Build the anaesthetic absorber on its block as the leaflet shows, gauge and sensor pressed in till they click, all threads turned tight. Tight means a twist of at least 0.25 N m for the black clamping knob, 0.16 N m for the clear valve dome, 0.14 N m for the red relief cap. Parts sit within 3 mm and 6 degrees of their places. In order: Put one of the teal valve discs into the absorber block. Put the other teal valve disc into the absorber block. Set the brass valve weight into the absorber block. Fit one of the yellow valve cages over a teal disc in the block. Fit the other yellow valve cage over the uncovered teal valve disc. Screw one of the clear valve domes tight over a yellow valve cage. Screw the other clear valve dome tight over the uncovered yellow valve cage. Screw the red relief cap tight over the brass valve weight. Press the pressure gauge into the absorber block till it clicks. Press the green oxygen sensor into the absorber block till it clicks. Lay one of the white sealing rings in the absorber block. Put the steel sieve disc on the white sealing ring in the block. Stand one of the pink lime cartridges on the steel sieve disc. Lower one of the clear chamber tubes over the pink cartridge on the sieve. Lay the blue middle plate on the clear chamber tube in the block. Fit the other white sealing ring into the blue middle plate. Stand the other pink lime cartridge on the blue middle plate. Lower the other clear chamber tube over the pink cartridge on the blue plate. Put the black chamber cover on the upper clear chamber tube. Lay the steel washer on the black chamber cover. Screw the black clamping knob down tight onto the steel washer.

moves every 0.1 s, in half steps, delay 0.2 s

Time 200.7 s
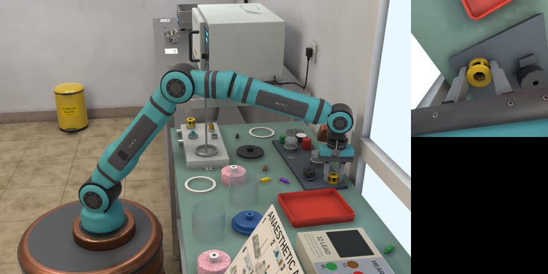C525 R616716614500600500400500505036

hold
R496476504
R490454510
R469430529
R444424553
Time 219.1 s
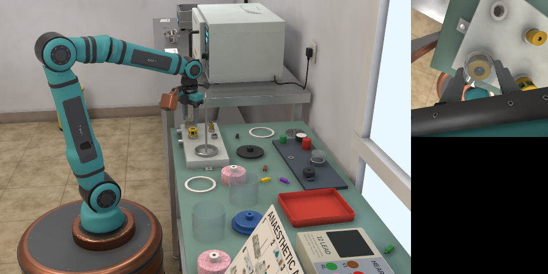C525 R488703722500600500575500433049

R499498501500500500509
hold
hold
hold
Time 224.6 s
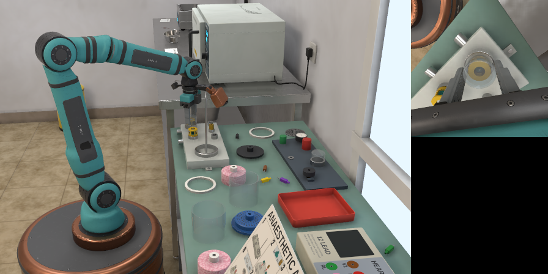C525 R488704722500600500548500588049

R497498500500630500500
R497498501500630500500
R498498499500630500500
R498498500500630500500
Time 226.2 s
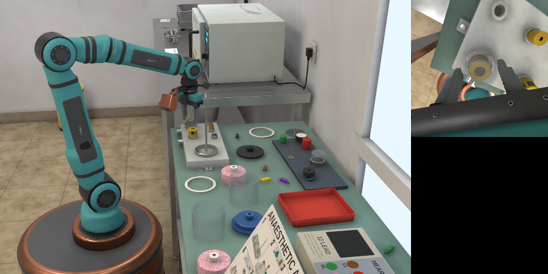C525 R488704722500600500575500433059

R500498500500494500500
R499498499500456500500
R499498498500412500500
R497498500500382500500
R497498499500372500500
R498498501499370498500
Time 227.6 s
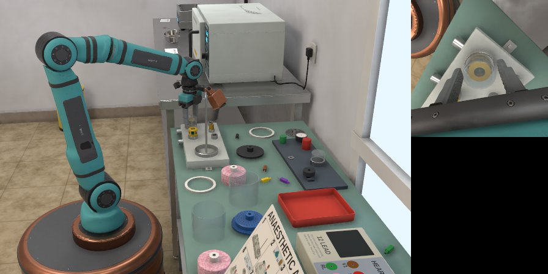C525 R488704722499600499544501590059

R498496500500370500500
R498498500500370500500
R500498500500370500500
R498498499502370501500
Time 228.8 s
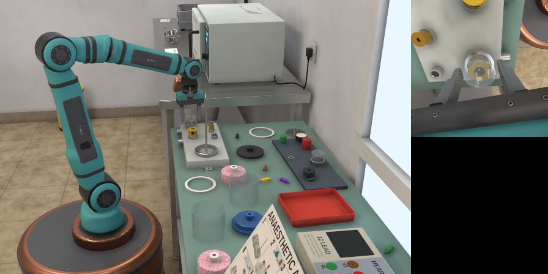C525 R488704722500600500408500462059

hold
hold
R498498499500502500487
hold
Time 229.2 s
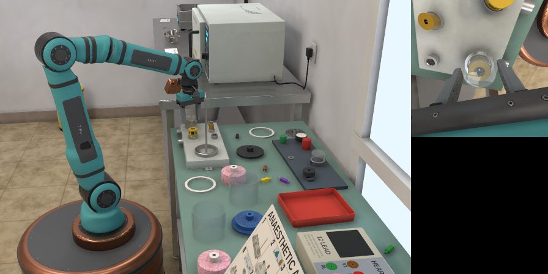C525 R488704722500600500417500445059

hold
hold
R498498499500508500500
R498498499500544500500
R498498499500588500500
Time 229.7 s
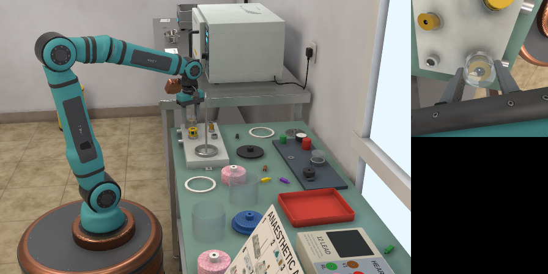C525 R488704722500600500416500445049

R498498499500618500500
R498498499500628500500
R498498500500630500500
R498498498500630500500
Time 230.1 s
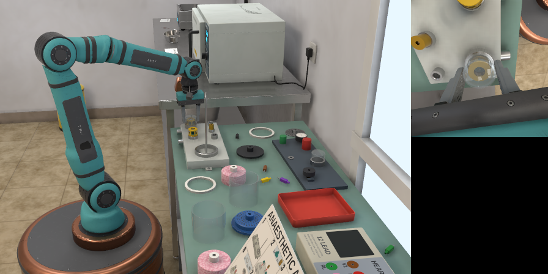C525 R488704722500600500401500485049

R498498499500630500500
R497498499500630500500
R499498498500630500500
R498498499500630500500
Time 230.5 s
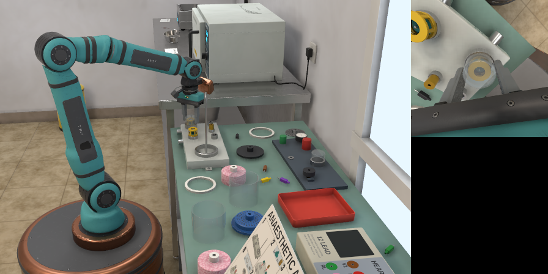C525 R488704722500600500421500561049

R498498499500630500500
R498498499500630500500
R498498500500630500500
R498498500500630500500
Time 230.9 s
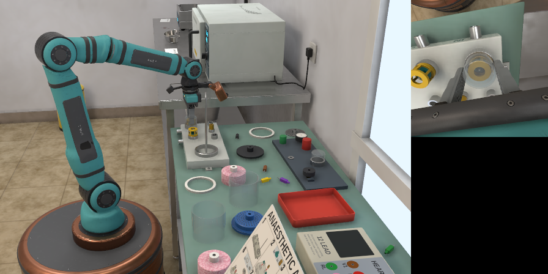C525 R488704722500600500480500598049

R497498499500630500500
R497498499500630500500
R497498500500630500500
R497498500500630500500
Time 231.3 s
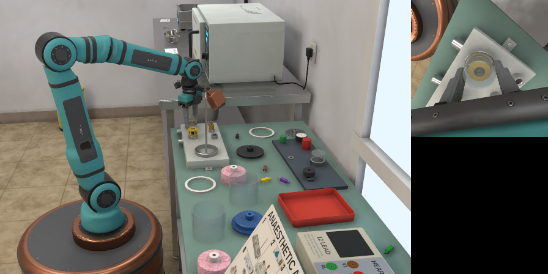C525 R488704722500600500565500576049

R497498501500630500500
R498498499500630500500
R498498500500632500500
R498498500500624500500
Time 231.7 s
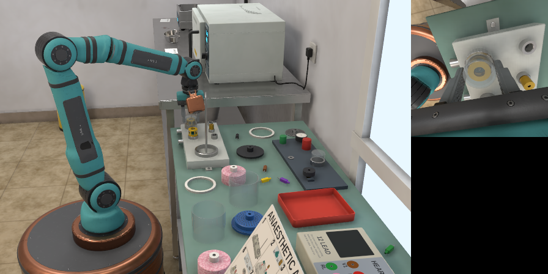C525 R488704722500600500600500506049

R498498501500586500500
hold
R498498501500512500500
hold
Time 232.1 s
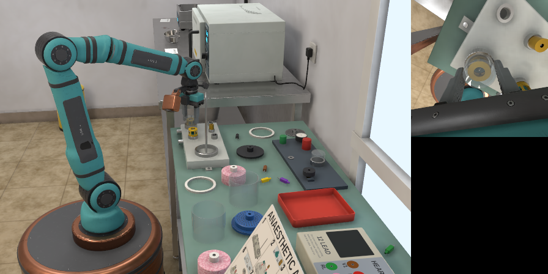C525 R488704722500600500578500437049

hold
R497498500500500500510
hold
hold
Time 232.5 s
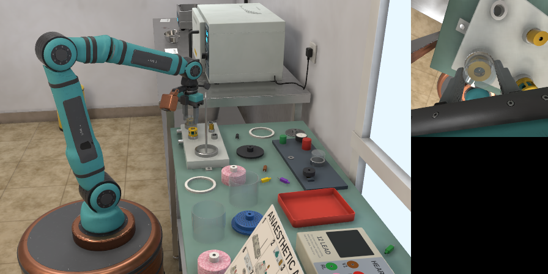C525 R488704722500600500574500433049

hold
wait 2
R500498500501492499500
R500498500501454499500
R499498498500412500500
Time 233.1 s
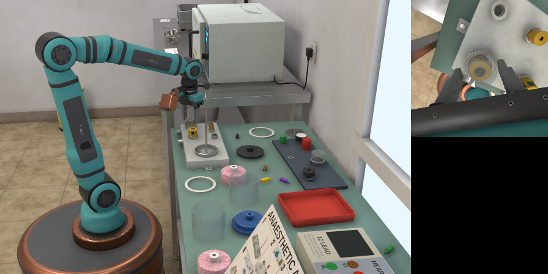C525 R488704722499600500574500433059

R497498500500382500500
R497498499499370498500
R498498499499368498500
R498498498500368498500
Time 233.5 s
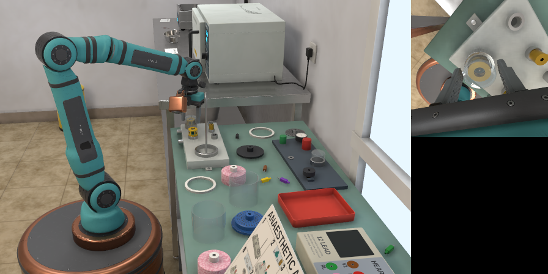C525 R488704722499600500596501471059

R498498500500370500500
R498498499500370500500
R498498499500368500500
R498498499501368498500
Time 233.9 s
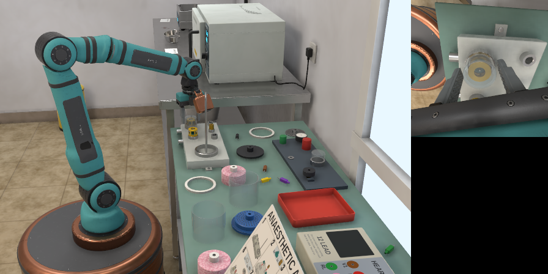C525 R488704722500600500587500550059

R499498498502368499500
R499498498502370499500
R498498499500370500500
R498498500500370500500
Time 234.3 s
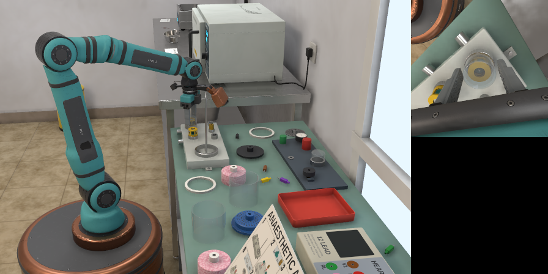C525 R488704722500600500523500597059

R498498500500368500500
R498498499502368501500
R498498499502368501500
R499496499501370501500
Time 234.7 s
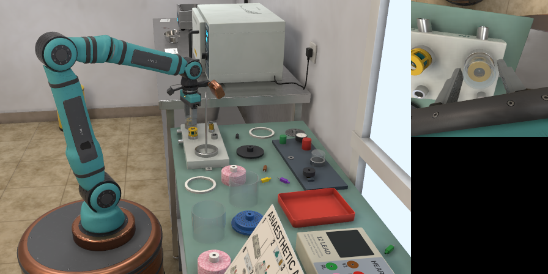C525 R488704722500600499445501584059

R500496500500370500500
R500498500500370500500
R498498500500368500500
R498498500500368500500
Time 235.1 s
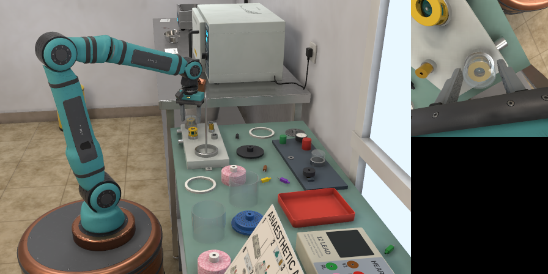C525 R488704722500600500402500518059

R498498500500368500500
R498498499500376500500
R498498499499414502500
hold
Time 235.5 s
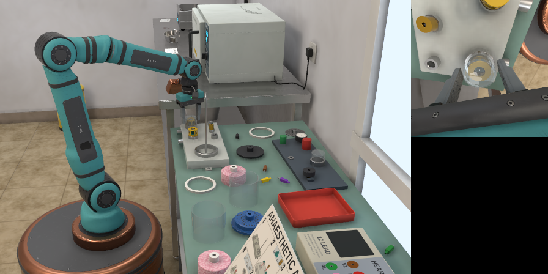C525 R488704722501600500414500449059

hold
hold
hold
R497498499500500500487
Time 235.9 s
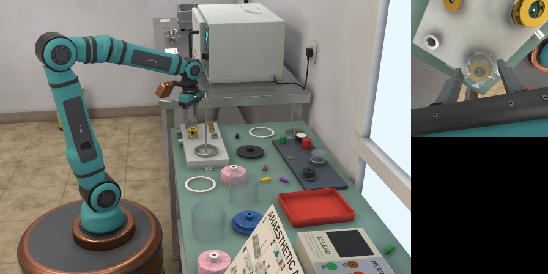C525 R488704722500600500448500415059

hold
hold
hold
R499498498502508499500
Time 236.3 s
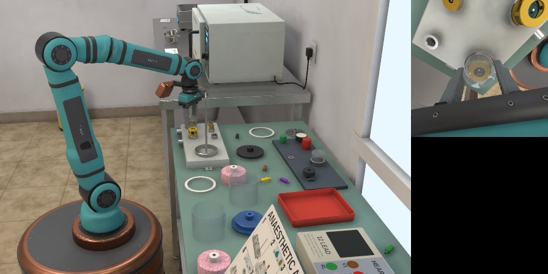C525 R488704722500600499448500415049

R499498498502544499500
R499498498500586500500
R499498498500616500500
R499498499501626499500
R498498499501628498500
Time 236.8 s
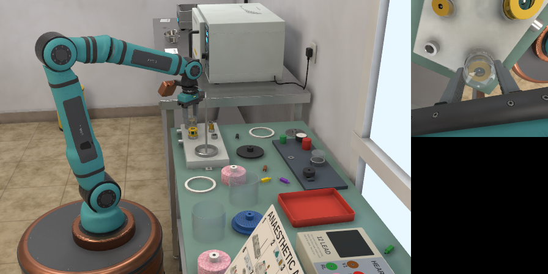C525 R488704722500600500429500429049

R498498499500628500500
R498498500500628500500
R498498498500628498500
R498498498500628498500
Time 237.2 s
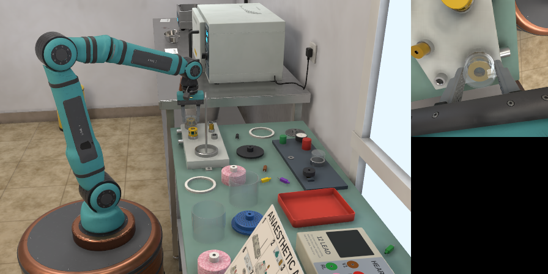C525 R488704722500600500400500500049

R499498498500628500500
R499498498500628500500
R499498499499628499500
R498498499498628499500
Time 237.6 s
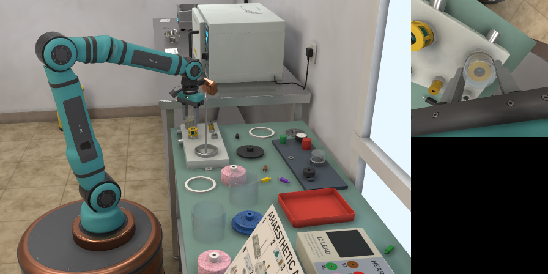C525 R488704722499600500430500571049

R498498499498626499500
R498498500498626500500
R498498498498628500500
R498498498500628500500
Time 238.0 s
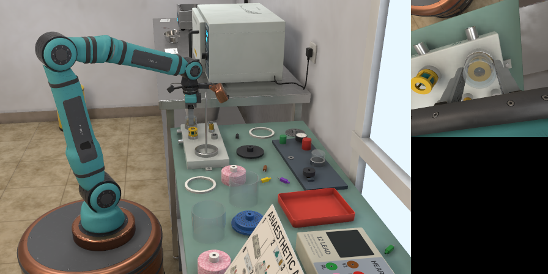C525 R488704722500600500502500600049

R497498499500626500500
R497498500498614501500
R497498500499602501500
R497498501500586500500
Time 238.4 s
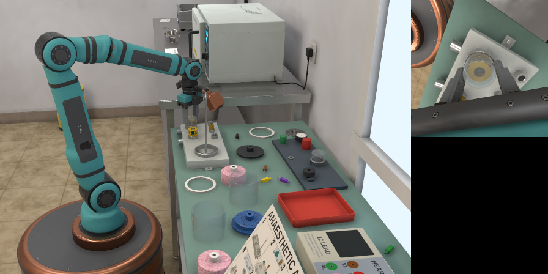C525 R488704722500600501572500569049

R498498499500574500500
R498498499500566500500
R498498500500564500500
R498498500500564500500
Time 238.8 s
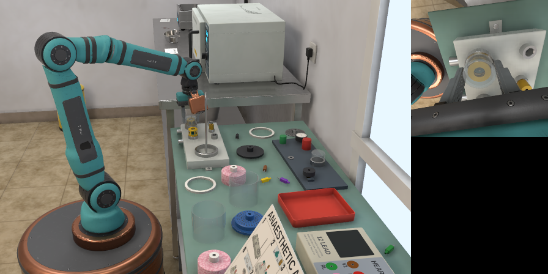C525 R488704722500600500598500519049

R498498500500562500500
R498498500500544500507
hold
hold
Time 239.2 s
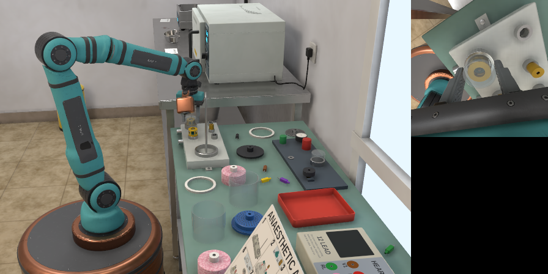C525 R488704722500600500598500481050

hold
hold
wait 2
R498498499500516500500
R498498499500532500500
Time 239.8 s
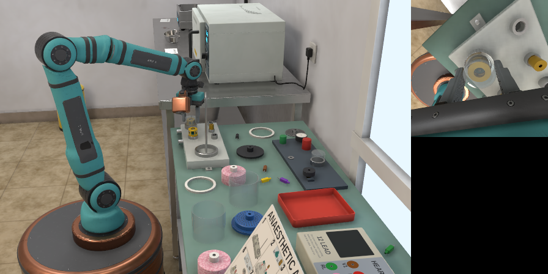C525 R488704722500600500596500472049

R497498499500544500500
R497498499500544500500
R497498499500532500500
hold
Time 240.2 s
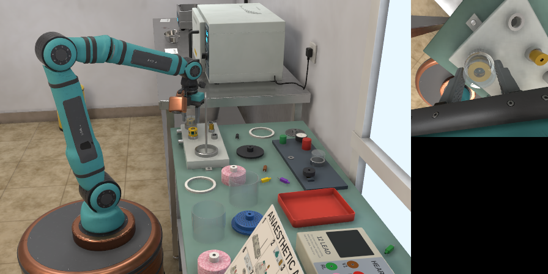C525 R488704722500600500591500459050

hold
hold
R497498499500502500512
hold
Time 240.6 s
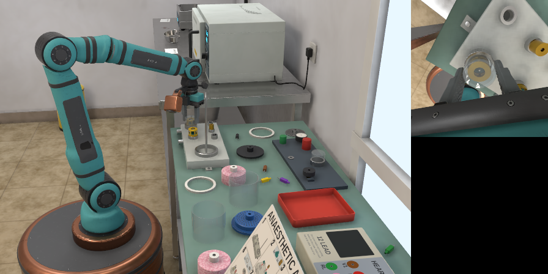C525 R488704722500600500585500447049

hold
hold
hold
hold
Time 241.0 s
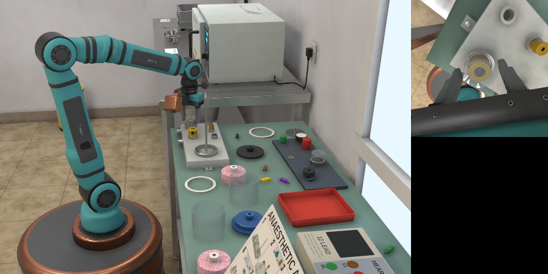C525 R488704722500600500584500446061

R499494498
R499478498
R500458500
R510436496
R525426491
R560432478500498500500
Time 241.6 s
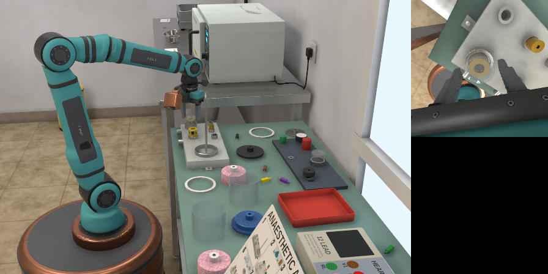C525 R488701722500600500584500446061

R593446467500494500500
R623464455500488500500
R636478446500482500500
R641488435499474498500
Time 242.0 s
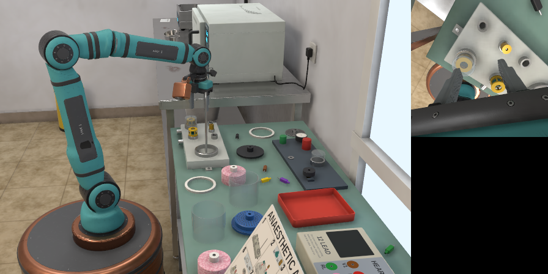C525 R500689718500600500585500448061

R640492427499470498500
R639494420499466498500
R636496417499466498500
R633498411499466498500
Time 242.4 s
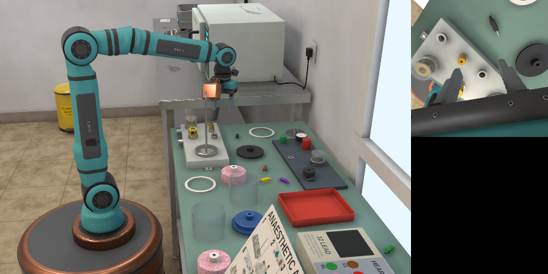C525 R525686707499600500593501462061

R631498409499466498500
R631498406499466498500
R630500406500466498500
R629502404500466498500
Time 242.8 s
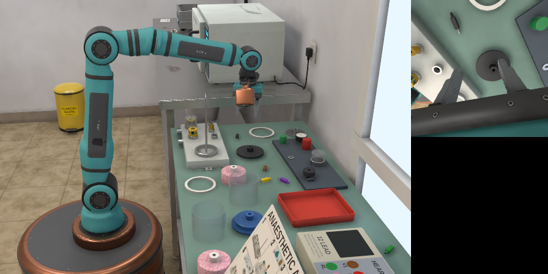C525 R546686694499600501598501480061

R627504403498466498500
R628506402498466498500
R627506403498466498500
R626508404500468498500
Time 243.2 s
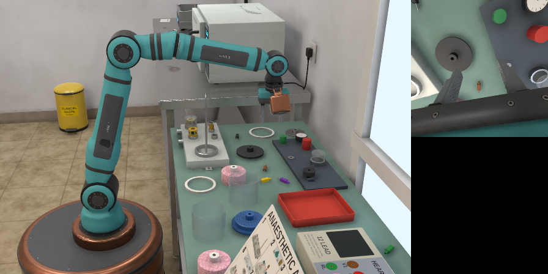C525 R572687675499600500600501504061

R624510406500472498500
R614516414500480498500
R602524424498486498500
R581534439
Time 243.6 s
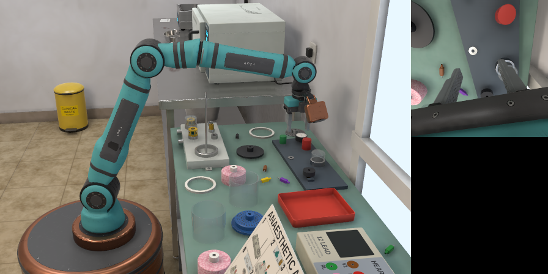C525 R594688658499600501597501523061

R559542456
R534542474
R516538486
R505522497
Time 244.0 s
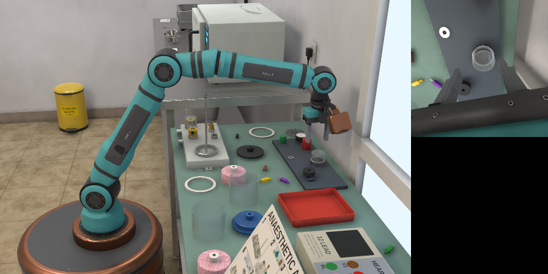C525 R608695648500600500596500527061

hold
hold
R498498499
R498498499
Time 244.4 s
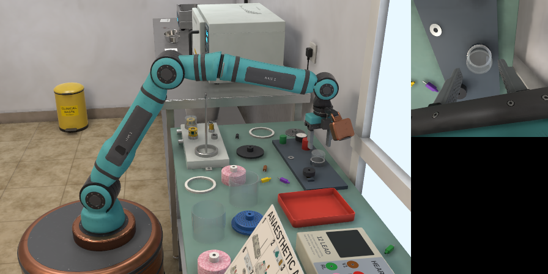C525 R609699647500600500596500527061

R498500499500500500503
R498512499
R498528499
R498540499
R498544499
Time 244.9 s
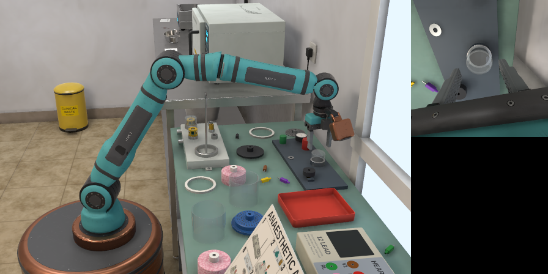C525 R609700647500600500596500527064

R498538499
R498528501
R498514501
hold
